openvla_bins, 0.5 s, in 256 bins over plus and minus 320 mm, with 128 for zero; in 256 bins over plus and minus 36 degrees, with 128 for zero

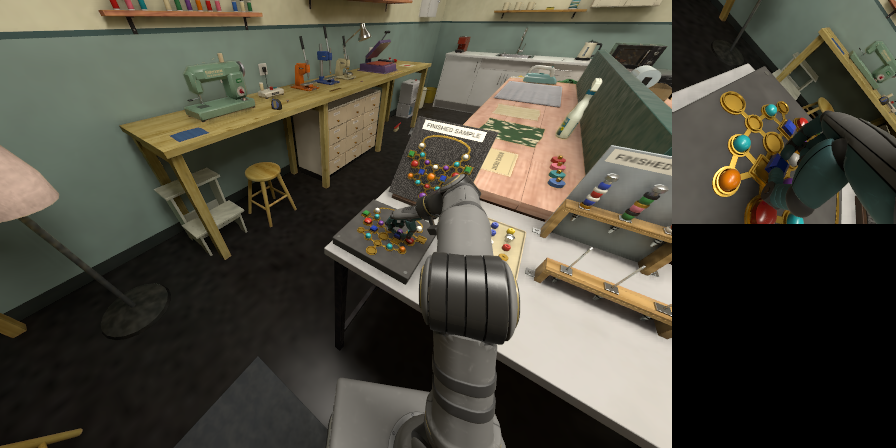R 182 32 662, 0 74 68, -79 -41 45, 7, tips 15 25 91, 15 51 92, 6 38 53. Base. Head 8 42. Camera 527, 0 -74 -68

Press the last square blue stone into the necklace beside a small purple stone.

127 133 133 128 120 121 0 129 134 124 129 123 124 128 128 128 128 128 128 128 128
